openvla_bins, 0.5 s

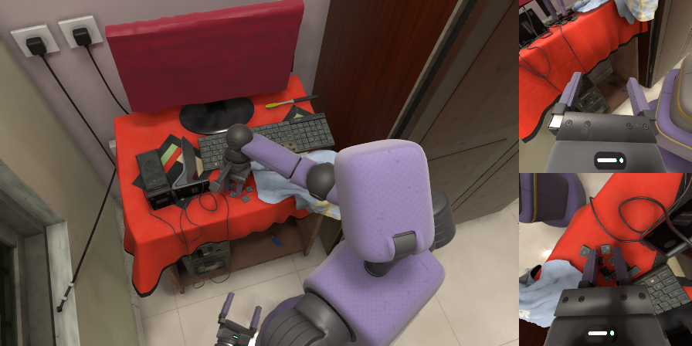R -70 43 1116, -13 71 70, -94 -32 15, 23. L -38 321 1039, 29 -77 56, 84 49 24, 68. Camera 1786, 2 -47 -88

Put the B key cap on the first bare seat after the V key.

127 135 136 128 128 127 85 128 128 128 128 128 128 255
